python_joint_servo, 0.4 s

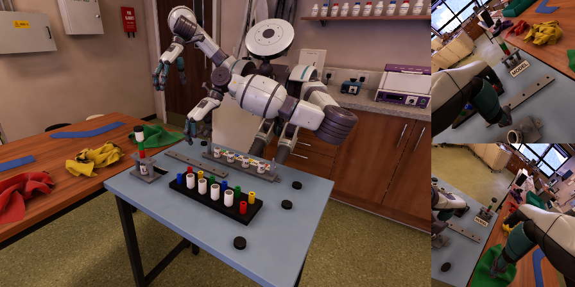R joints 20 134 37 119 103 -58 58, 658 -218 1152, 0 0 -100, 100 0 0, 119, tips 21 -14 152, 30 130 154, 6 130 155. L joints 122 32 -73 114 58 -93 69, 729 -15 970, -1 -1 -100, -99 11 1, 38, tips 23 -19 143, 22 -101 151, 8 -55 93. Torso joints 284. Camera 1387 544 1374, -73 -52 -45, -59 81 1
right.servo_j([0.356, 2.344, 0.639, 2.084, 1.789, -1.004, 1.010])
right.gripper.move(0.119)
right.move_thumb(0.021, -0.014, 0.152)
right.move_index(0.030, 0.130, 0.154)
right.move_middle(0.006, 0.130, 0.155)
left.servo_j([2.133, 0.561, -1.268, 1.985, 1.017, -1.629, 1.210])
left.gripper.move(0.038)
left.move_thumb(0.023, -0.019, 0.143)
left.move_index(0.022, -0.101, 0.151)
left.move_middle(0.008, -0.055, 0.093)
torso.move(0.284)

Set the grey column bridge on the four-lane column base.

right.servo_j([0.355, 2.342, 0.638, 2.085, 1.788, -1.002, 1.012])
left.servo_j([2.065, 0.522, -1.346, 1.950, 0.882, -1.625, 1.338])
left.gripper.move(0.026)
left.move_thumb(0.024, -0.029, 0.133)
left.move_index(0.022, -0.095, 0.146)
left.move_middle(0.008, -0.055, 0.091)
torso.move(0.285)
